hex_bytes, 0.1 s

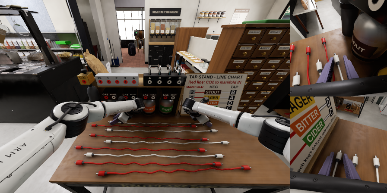R 419 517 432, 70 70 12, 17 0 -99, 34. L -216 517 448, -69 70 17, 23 0 97, 34. Base. Head 0 35. Camera 534, 0 57 82, 100 0 0

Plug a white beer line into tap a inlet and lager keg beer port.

800800800800800800FFF800800800800800800FFF800800800800800
